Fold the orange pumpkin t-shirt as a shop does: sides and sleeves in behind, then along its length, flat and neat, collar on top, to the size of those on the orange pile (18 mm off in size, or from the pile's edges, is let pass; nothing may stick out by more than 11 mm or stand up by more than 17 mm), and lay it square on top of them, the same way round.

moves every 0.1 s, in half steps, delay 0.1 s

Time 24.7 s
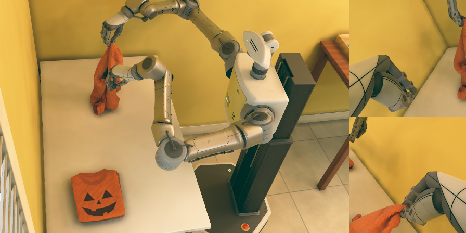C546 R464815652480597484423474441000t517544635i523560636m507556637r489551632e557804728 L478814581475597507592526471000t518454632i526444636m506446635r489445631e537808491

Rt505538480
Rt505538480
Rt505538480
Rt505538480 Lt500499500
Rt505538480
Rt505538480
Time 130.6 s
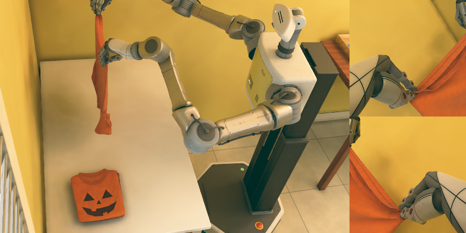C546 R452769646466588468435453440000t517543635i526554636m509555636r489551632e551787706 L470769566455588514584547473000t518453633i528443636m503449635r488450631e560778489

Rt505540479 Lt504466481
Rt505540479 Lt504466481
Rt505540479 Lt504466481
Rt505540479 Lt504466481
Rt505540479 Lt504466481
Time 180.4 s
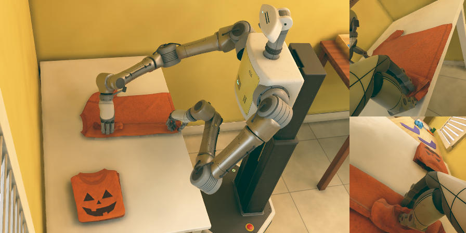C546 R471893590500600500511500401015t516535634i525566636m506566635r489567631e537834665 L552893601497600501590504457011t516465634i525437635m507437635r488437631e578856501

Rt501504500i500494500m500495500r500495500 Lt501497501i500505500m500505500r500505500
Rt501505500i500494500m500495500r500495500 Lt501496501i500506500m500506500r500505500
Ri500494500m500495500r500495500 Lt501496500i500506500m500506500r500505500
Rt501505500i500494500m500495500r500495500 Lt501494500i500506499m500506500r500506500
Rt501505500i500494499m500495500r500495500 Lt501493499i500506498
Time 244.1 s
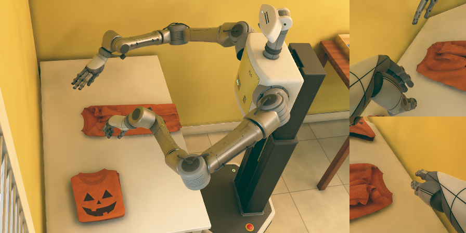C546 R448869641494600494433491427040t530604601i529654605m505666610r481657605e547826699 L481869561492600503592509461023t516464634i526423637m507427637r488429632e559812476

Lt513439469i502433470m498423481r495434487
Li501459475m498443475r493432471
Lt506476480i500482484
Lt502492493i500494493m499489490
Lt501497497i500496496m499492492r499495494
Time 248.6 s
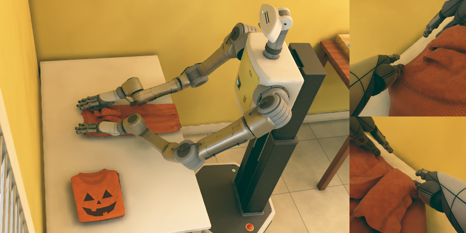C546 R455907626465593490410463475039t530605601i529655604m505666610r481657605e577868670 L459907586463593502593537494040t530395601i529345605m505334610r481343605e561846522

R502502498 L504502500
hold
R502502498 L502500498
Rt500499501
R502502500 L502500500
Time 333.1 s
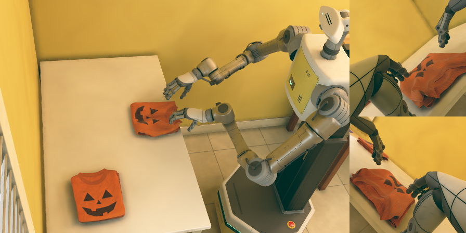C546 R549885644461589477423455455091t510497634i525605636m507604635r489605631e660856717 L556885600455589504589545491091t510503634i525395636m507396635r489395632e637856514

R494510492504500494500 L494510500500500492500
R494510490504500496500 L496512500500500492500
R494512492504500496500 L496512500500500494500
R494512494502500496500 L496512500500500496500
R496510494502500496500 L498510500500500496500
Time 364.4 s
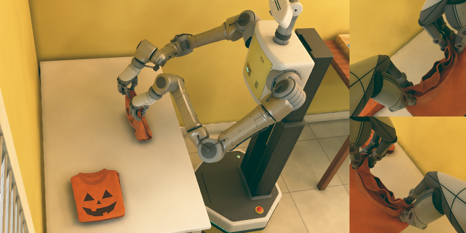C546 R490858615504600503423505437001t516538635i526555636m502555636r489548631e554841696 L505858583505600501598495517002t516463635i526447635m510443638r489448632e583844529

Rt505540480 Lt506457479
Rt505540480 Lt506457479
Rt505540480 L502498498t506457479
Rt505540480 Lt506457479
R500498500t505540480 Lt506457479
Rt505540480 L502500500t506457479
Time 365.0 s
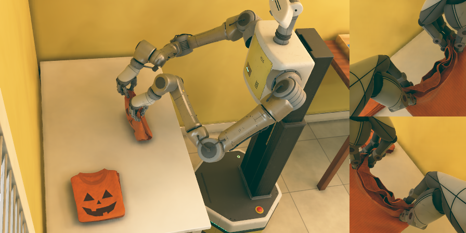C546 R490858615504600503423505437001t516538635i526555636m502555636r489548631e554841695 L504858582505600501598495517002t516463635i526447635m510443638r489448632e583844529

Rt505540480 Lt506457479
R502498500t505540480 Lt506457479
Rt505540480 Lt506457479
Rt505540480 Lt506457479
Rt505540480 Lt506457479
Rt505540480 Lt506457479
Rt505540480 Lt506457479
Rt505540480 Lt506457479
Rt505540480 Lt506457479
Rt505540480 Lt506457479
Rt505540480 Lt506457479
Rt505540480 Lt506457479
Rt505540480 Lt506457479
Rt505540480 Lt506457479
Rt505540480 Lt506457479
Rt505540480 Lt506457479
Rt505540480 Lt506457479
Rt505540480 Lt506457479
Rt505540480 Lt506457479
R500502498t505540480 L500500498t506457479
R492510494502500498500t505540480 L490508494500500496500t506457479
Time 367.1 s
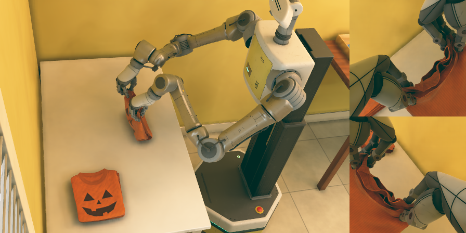C546 R489858615504600503423505437001t516538635i526555636m502555636r489548631e554841695 L504858583505600501598495517002t516463635i526447635m510443638r489448632e583844529

R480520489504500496500t505540480 L480520489502500494500t506457479
R469532485506500494500t505540480 L469532485502502492500t506457479
R463542480506500494500t505540480 L463540480502502492500t506457479
R461544478506500494500t505540480 L461544480502500490500t506457479
R463546480506498492500t505540480 L461546480502500490500t506457479
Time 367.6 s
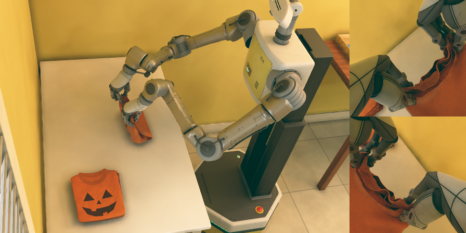C546 R482866612509599508423512437001t516538635i526555636m502555636r489548630e551839690 L497866579512599502598488516002t516463635i526447635m510443638r489448632e582843529

R465544481506500492500t505540480 L461544480502500492500t506457479
R465546481506500494500t505540480 L463544480502500492500t506457479
R463546482506500496500t505540480 L463546480500500492500t506457479
R463548482504500496500t505540480 L465548481500500492500t506457479
R465548483504500494500t505540480 L465548483500500494500t506457479
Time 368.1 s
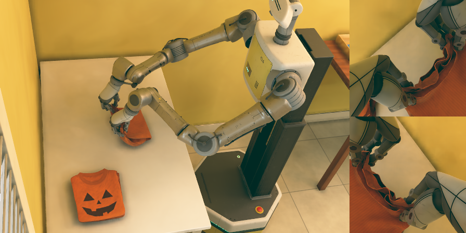C546 R472879607516598513425521438001t516538635i526555636m502555636r489548630e547836678 L486879574521598503596478515002t516463635i526447635m510443638r489448632e578840533

R467548483504500496500t505540480 L467548483502500494500t506457479
R469544483504500496500t505540480 L469544485502500496500t506457479
R475538485504500496500t505540480 L475538487500500496500t506457479
R482528489504500498500t505540480 L480530489500500498500t506457479
R490518496t505540480 L488520494500500498500t506457479
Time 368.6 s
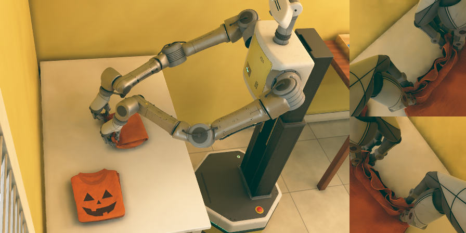C546 R463891603522596517426527439001t516538635i526555636m502555636r489548630e543830662 L478891571527596505595472515002t516463635i526447635m510443638r489448632e573835540

R496508498t505540480 Lt506457479
Rt505540480 L502500500t506457479
Rt505540480 Lt506457479
Rt505540480 Lt506457479
Rt505540480 Lt506457479
Rt505540480 Lt506457479
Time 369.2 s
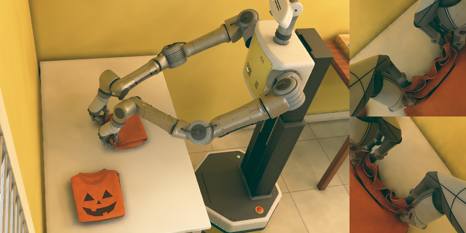C546 R462893602521596518426528439001t516538635i526555636m502555637r489548630e543828657 L477893570528596505595472515002t516463635i526447635m510443638r489448632e571834542

Rt505538482i494478490m504487493r500504501 Lt505459481i493520490m495516492
Rt503525490i497490495m504495496r500504500 Lt503473489i496509495m496507494r499494500
Rt500505497i499506499m503507498r500515501 Lt500494497i500491501m497494498r500487500
Rt499495499i500514500m500511498r500518500 Lt499505499i499485500m498489499r500484500
Rt499493500i499513498m500513499r500515501 Lt499508499i500485499m498489498
Rt499492500i499513498m500510499r500508500 Lt499509500i499488498m498491498r500493500
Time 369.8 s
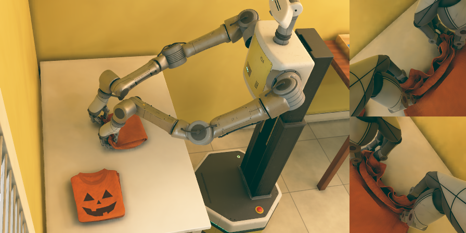C546 R462893602521596518426528439008t517538633i525561636m506563635r489562631e543828657 L477893570528596505595472515009t517462634i525438636m508436636r489437632e572834542

Rt499495500i500505499m500504500 Lt499504500i500496500m499497499
Rt500499500i500501500 Lt500501500i500501500
Rt500505500i500501501m500500501r500499500 Lt501494499i500500501m501500500r500502500
Rt501515497i500496499m500498499 Lt501486497i499503499m500502499
Rt502523493i499491498m500495498 Lt502480495i499507498m500504499
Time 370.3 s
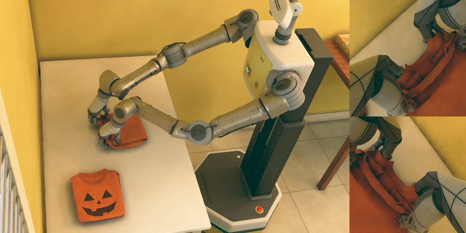C546 R462893602521596518426527439024t515532634i524571635m506571635r489570631e543828658 L477893570528596505595472515023t515468634i525429635m506429635r489430632e572834542

Rt502520493i499490497m500494498r500499500 Lt501485496
Rt500510497i499495499m500497499r500498500 Lt500493498i500504499r500501500
Rt499503500i500498500m500498500 Lt499499500i500501500r500502500
Rt499499501i500500501m500500501r500498500 Lt499502501i500500501m500501500
Rt499497501r500498500 Lt499503501i500499500r500502500
Rt499496501i501500500m500499500r500497500 Lt499504501i500499500
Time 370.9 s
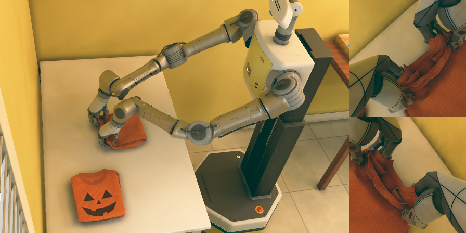C546 R462893602521596518426527439006t518545632i524567635m506568635r489567631e543828658 L477893570528596505595472515008t518457632i524432635m506432635r489434632e572834542

Rt499496501i500501500 Lt499503501r500502500
Rt499496501 Lt499503501
Rt499497501i500502500 Li500499501m500500501
Rt499497501m500501500 Lt499502501
R506496502
Ri500501501 L504498502
Lr500501500
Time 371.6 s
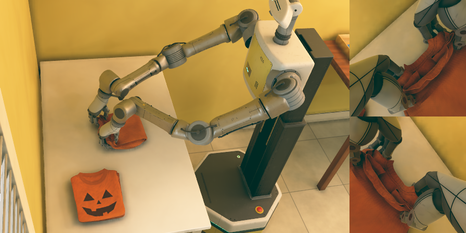C546 R462893602521596518426527439014t517539633i525569635m506568635r489564631e543828658 L477893570528596505595472515015t516462634i524430636m506432635r489436632e572834542

Rt500499501 Lm500501500
hold
hold
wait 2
R498496498 L496494496500500502500
R490494496498500504500m500499501 L488492492500498506500
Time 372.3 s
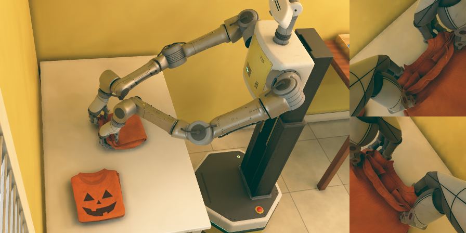C546 R462893603521596518426527439015t516538634i525570636m506568635r489564631e543828658 L477893570528596505595472515015t516462634i524430636m506433636r489437632e572834542

R480490489496500506500 L480490489498498510500
R473488487494500510500i500499500 L475490485498500512500
R471484485490500512500r500499500 L471488485497500516500
R474484489487500514500t500501500 L473486485497500518500
R482478491489502516500 L482478489497502518500
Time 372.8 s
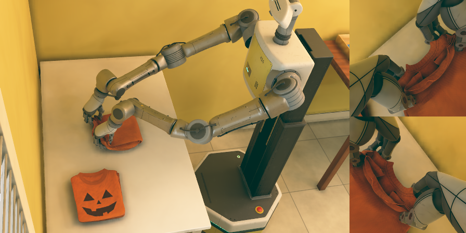C546 R455891599515598512424519437015t516538634i524569636m506567636r489564631e542825653 L469891567518598503597482516015t516463634i524430636m506433636r489437632e570832542

R490472496489504516500i500499500 L490472492497502518500e507502478
R496466500489504514500m500499500r500499500 L496468496497502518500
R500466502490504512500 L498466498497504516500
R502470500492502510500t500501500 L500470498500504512500
R504476500494502508500 L502478500500502508500
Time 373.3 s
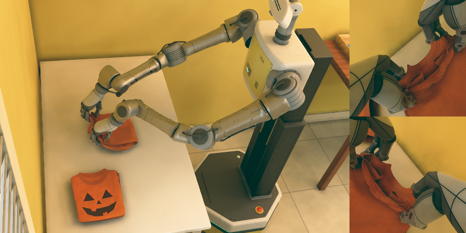C546 R451884598502600502421503439013t516538635i524568636m506567636r489562631e543829661 L466883565503600500599497514015t516463634i524430636m506433636r489437632e573834536

R504486500i500499500 L504486500
Rm500499500r500499500 L504494500500500502500
hold
Rt500501500
hold
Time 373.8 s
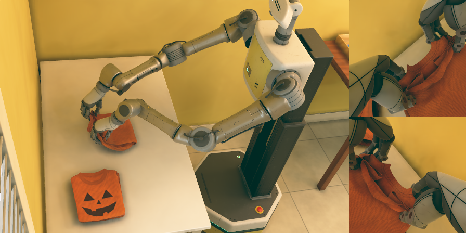C546 R451882598500600500421500439011t517539635i524567636m506566636r489561631e543830664 L466882565500600500599500513015t516463634i524430636m506433636r489437632e574835535

Ri500499500
Rm500499500r500499500
hold
R502506500502500498500t499493500i501506500m500506500r500508501 L502506500500500496500t498510501i501491501m500490501r500489502
R502514498504500494500t497479501i501518501m500519501r500519501 L502514500500502492500t495528502i501475502m500473502r500474503
R502518498506500492500t495471499i500525500m500524500r500530500 L500518500500502490500t494539500i500465500m500468501r500460500
R502518498506500492500t496476499i500520500m500517500 L500518498500500490500t495532498i500473498r500470498
R502516498506500494500m500512499r500515499 L500516500500500492500m500484498r500484498
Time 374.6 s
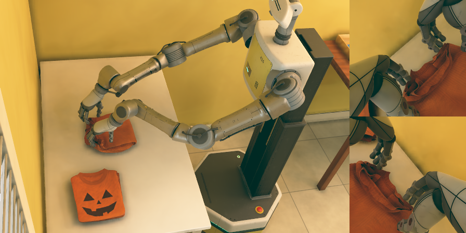C546 R451885597505600503421506439054t513517635i525588636m506586636r489585632e543828660 L466885565506600501599494513075t511494636i525401637m507405637r489404634e573833537

R502516500506500494500i500503499 L502516500502500492500m500491498r500492498
R504508500
Lr500497499
hold
hold
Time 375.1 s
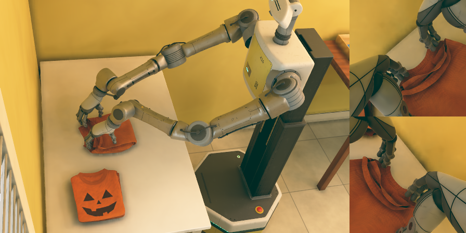C546 R451888597508599507421510439070t512508634i525593635m506594636r489594632e542825654 L466888565510599502599489513096t510505634i525393635m507393635r489392631e571832540

hold
hold
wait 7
R504494502t501504500i500496501m500496500r500497500 Lt501496500i500505500m500504500r500504500
R504492502498502502500t501507500i500492500m500493500r500493500 L502496498498500504500t501493500i500508500m500507500r500507500
R504490502496502506500t502510500i500489500m500490500r500490500 L502492496498500506500t502490500i500511500m500510500r500510500
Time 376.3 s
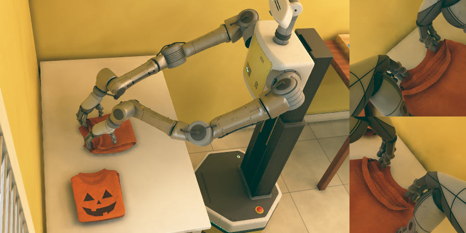C546 R451888598508599507421510439069t512508634i525593635m506593636r489593632e542825654 L466888565510599502599490513094t510504634i525395635m507394635r489393631e571832540

R504490504496502506500t502511500i500489500m500489500r500489500 L502492496500500508500t502490500i500510500m500511500r500510500
R504488504494502506500t502510500i500489500m500489500r500489500 L502492494500500508500t502490500i500511500m500511500r500511500
R502488500494502506500t502510500i500489500m500489500r500489500 L502492494500500508500t502490500i500511500m500511500r500511500
R502492502496502506500t501509500i500495500m500494500r500495500 L500492494500500508500t502489500i500511500m500511500r500511500
R502492502496502508500t500503500i500496500m500495500r500495500 L500494496498500508500t502489500i500511500m500511500r500511500
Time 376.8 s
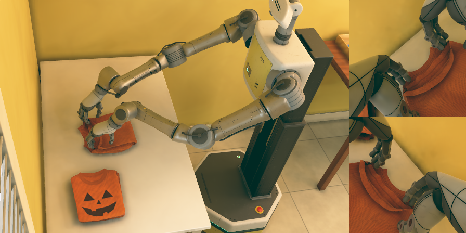C546 R450886598503600502419504441036t514524634i525575635m506577636r489577632e543829660 L465886564504600501599496513062t512489634i525412635m507410635r489410631e573834537

R502492502496502508500t500503500 L502496496498500508500t502490500i500511500m500511500r500511500
R502492502496500506500t500502499i500497499m500498499r500495500 L502496496500500508500t501491500i500510500m500511500r500511500
R502492502494500506500t501509498i499494499m500496499r500493500 L502494494500500508500t501492500i500504500m500505500r500505500
R502492502494502508500t500499500i499500500m500499500r499500500 L500496494500500510500t500498500i500503500m500504500r500504500
R500494502496502508500t500503500i500499500m500499500r500499500 L500496496500500510500t500498500
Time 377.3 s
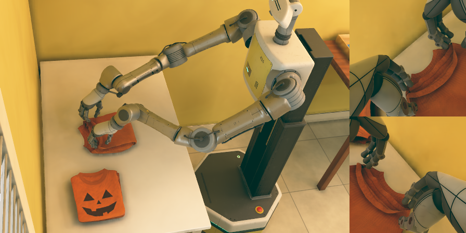C546 R450884598497600498419496442023t515531633i525569635m506571635r489569632e545832663 L464885562497600499599503513031t515474634i525427635m506427635r489426631e575836535

R500494502496502506500t499497501i501503500m500502500r500504500 L502496496498500508500m500501500
R500496502496502506500i501502500 L502496496498500508500t501489498i499506499m500503499
R500496502494502506500 L502498496500500508500t500499500i499500500m500501500
R502496502494502508500e502506508 L500498496500500508500t500496500i500502500m500502500
R502498502496502508500 L500498496500500508500t499504501i500497500m500499500
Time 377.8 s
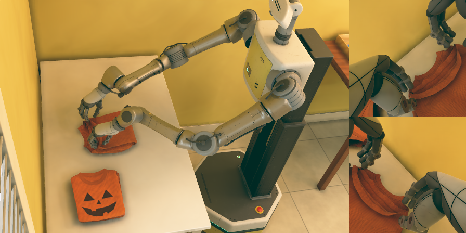C546 R449884598491599493418489444025t515530634i525571635m506572635r489572632e546835666 L464885561489599498599511513020t516467633i524432635m506430635r489427631e578839533

R500498500496502506500 L502500496498500508500i500498500m500499500
R500498500496504506500 L502500494500500508500
R500498500496504506500 L500500494500500508500
R502500500498502506500 L500500496500500506500
R502498500498502504500 L502500498498500504500
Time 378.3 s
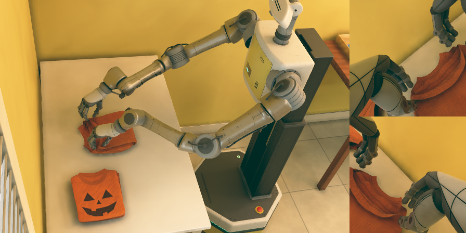C546 R448883598485598490417482446025t515530634i525571635m506572635r489572632e548838668 L463885560482598498597518513026t515470634i524429635m506429635r489427631e580841531

R502498500498502504500 L502500498500500504500
hold
hold
hold
R502504502 L502502500
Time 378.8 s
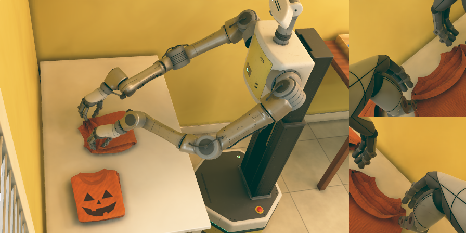C546 R447883598482598489417479448025t515530634i525571635m506572635r489572632e549839669 L463886559479598497597521513026t515471634i524428635m506429635r489427631e581842531

R502510502 L502508500
R502514500 L504514500
R502512500 L504514500
R502512500 L502512500e494494506
R502512502 L502512500
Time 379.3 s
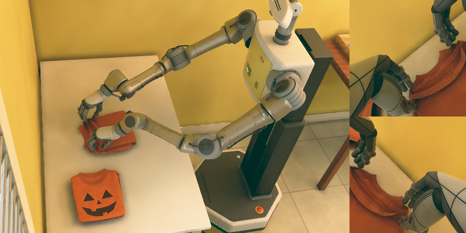C546 R447887598482598489417479447025t515530634i525571635m506572635r489572632e549840668 L463889559479598497597521513026t515471634i524428635m506429635r489427631e581843532

hold
hold
hold
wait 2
R502502500t500503500i500498500m500497500r500496500 L502502500t500497500i500502500m500503500r500503500
R500506500t501505500i500496500m500496500r500494500 L502506500t501495500i500504500m500505500r500505500
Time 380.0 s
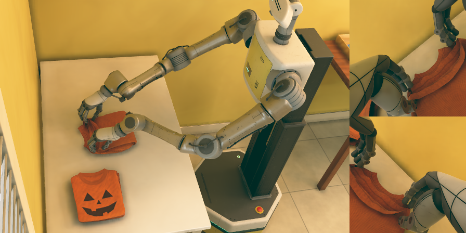C546 R447888598482598489417479448025t515530634i525571635m506572635r489572632e550840667 L463890559479598497597521513026t515471634i524428635m506429635r489427631e581843532

Rm500496500r500494500 L504506500r500505500
Rt501504500i500496500m500496500r500494500 Lt501496500i500504500m500505500r500505500
Rt501503500i500496500m500496500r500494500 Lt500497500i500504500m500505500r500505500
Rt500503500m500496500r500494500 Lt500497500m500505500r500505500
Rt501503500i500496500m500495500r500494499 Lt501497500i500504500m500505500r500505500
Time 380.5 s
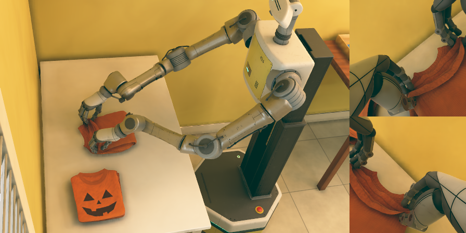C546 R447889598482598489417479448014t516536634i525566635m506566635r489563632e550840666 L463892559479598497597521513014t516465634i524434635m506436635r489435631e581843532

Rt501503500i500496500m500495500r500494499 Lt501497500i500504500m500505500r500505500
Rt501503500i500496500m500495500r500494500 Lt501496500i500504500m500505500r500505500
Rt501503500i500496500m500495500 Li500504500m500505500r500505500
Rt501503500i500496500m500495500r500496500 Lt501496500i500504500m500505500r500505500
Rt501504500i500496500m500495500 Lt501496500i500505500m500505500r500505500
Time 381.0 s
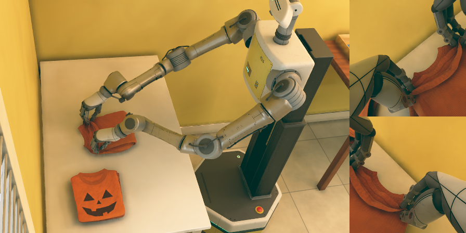C546 R447889598482598489417479448003t517540634i525560635m506559635r489554632e550840666 L463892559479598497597521513003t517460634i524439635m506443635r489443631e581843532

Ri499495500m500495500 Lt501496500i500505500m500504500r500505500
Rt501504500i499495500m500494499 Lt501496500i500505500
Rt501506500i500495499m500495499 Lt501495500i500506499
Rt501505500i500495499 Lt501494500
Rt502517494i498491496m500493496 Lt501492499
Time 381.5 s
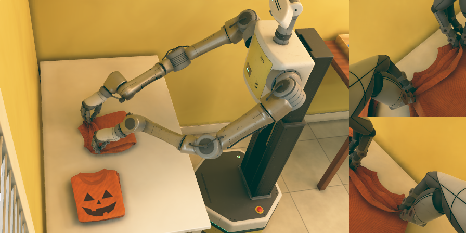C546 R447889598482598489417479448000t517541635i525555636m507554637r489552631e550840666 L463892559479598497597521513000t517458635i525444636m507448636r489449632e581843532

Rt504531486i495483493m499488494 Lt501489496i498508497m500503498
Rt506541478i493478489m498485491 Lt503474489i495516493m499507496
Rt505540479m498485492 Lt505462481i493523489m499511494
Rt505539479 Lt506459478i493525488m499511494
Rt505539479 Lt505460479
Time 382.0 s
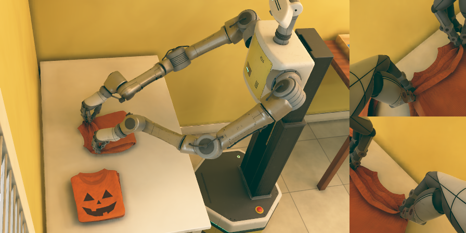C546 R447889598482598489417479448000t517544635i525550634m508555637r489552631e550840666 L463892559479598497597521513000t517456635i524443636m506451634r489449632e581843532

Rt505538479 Lt505463479
R506494502t505538480 L504494502t503471483i491525488m500502499
R508486504498502502500t505538480 L506486502500500502500t503471483
R512476504496502504500t505538480 L510474504498500504500t503471483
R516466505496502506500t505538480 L516464507498500506500t503471483
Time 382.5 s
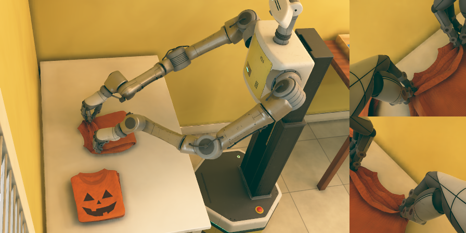C546 R447888599482598489417479448000t518545635i525552635m505554637r489552631e550841667 L463891559479598497597521513000t519446632i528443637m506458630r489449632e582843532

R518460507496502506500t505538480 L518460507500500508500t503471483
R520462507496502506500t505538480 L518458505500500508500t503471483
R518462505496502506500t505538480 L516460507500500506500t503471483
R516468505498502506500t505538480 L514464507500500506500t503471483
R512470504498502506500t505538480 L512470504500500506500t499507503i497502499m501487505r500496500
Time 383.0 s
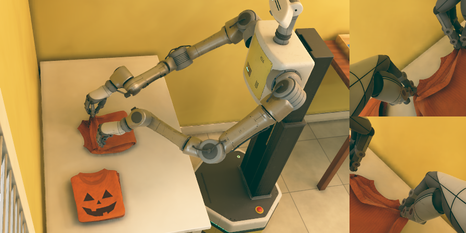C546 R451879600477596485417472451000t518545635i526552635m505554637r489552631e553845674 L467881561473596496595527513000t519446632i528443637m506458630r489449632e585845528

R510478504498502504500t505538480 L510478502
R508486502t505538480 L508484500500500502500t499507502
Rt505538480 Li499504499
Rt505538480 Lt499505500m500494503
Rt505538479 Lt500503500i499505499
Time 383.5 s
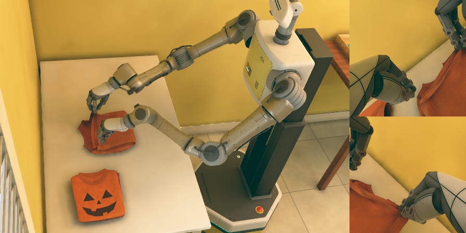C546 R453875601474595484418469452000t518545635i526552635m505554637r489552631e555846676 L468876562470595496594530513000t519449633i526441637m506451632r489445632e586846526

R502496500t505538479 L502498502t499504501
Rt505538479 Lt500502500
Rt505538480
R502496498t505538480 Lm500494503
Rt505538479 Lt500501500
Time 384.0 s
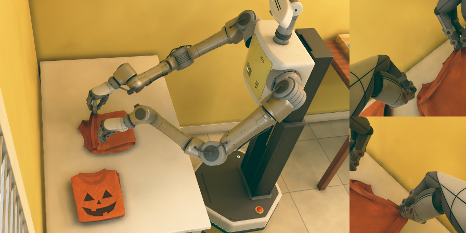C546 R453875601474595484418469452000t518545635i526552635m505554637r489552631e555846676 L468876562470595496594530513000t518451633i526443637m506451633r489445632e586846526

Rt505538479 L502498502
R502498500t505538479
Rt505538479
Rt505538479 L500498500t500501500i500499500m499495502r500499500
R502496500t505538479 L496500500500500498500t499507501i501495501m500490503r500494500
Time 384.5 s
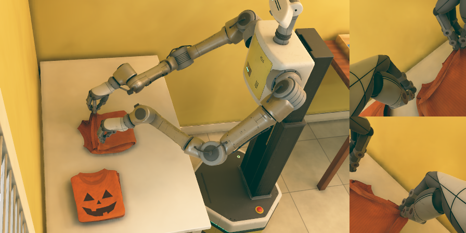C546 R453874600474595484418469452000t518546635i526552635m505554637r489552631e554846676 L468876562470595496594530512000t518452633i526443637m506450633r489445632e586846527

R504494500500498502500t505538479 L492502500500500494500t497519501i502487501m500481503r500489500
R506492500t505538479 L486504501500500490500t496524500i501479501m500479501r500480500
R508492500500498500500t505538479 L482508501500500488500i500481500m500486499
R508490500500498500500t505538479 L480510503501500486500i499487499m500490499
R508488500500496500500t505538479 L480510503503500486500i499496498m501496500r500496500
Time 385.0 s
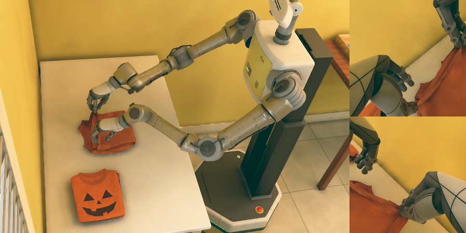C546 R453873600473595484419469451000t518546635i526552635m505554637r489552631e554846677 L464878562478597497597523513036t514476633i527423637m505426635r489425631e582843529

R508488500t505538479 L482510503503500486500t500500501i499500499
R506488500500498500500t505538479 L482512501501500486500i499501499e465466525
R506490500500496500500t505538479 L482512501501500486500i499501500e465464529
R506490500t505538479 L484512501503500486500t500499500
R508490500498496500500t505538480 L486512501502500488500
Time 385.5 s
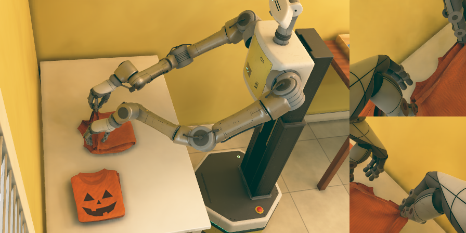C546 R455871600474595483420469448000t518546635i526552635m505554637r489552631e554846678 L459882563491600498599509513039t514477634i525422636m506423636r489423632e574835535

R508490500498496500500t505538480 L490510502500500490500t500499500i500501499
R506490500500496500500t505538479 L494508502500500492500
Rt505538479 L496504502500500494500
Rt505538479
Rt505538480
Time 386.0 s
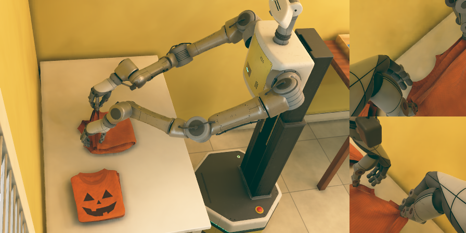C546 R455869600475595482421469447000t518546635i526552635m505554637r489552631e554845680 L457885564499600499599501513037t514476634i525423635m506423636r489423632e568829542

Rt505538480
Rt505538479
Rt505538479
Rt505538479
Rt505538479 L504498498
Rt505538479
Rt505538479
Rt505538479
Rt505538479
Rt505538479
Rt505538479 L504500498
Rt505538479 L504504498
Rt505538479 L504512500
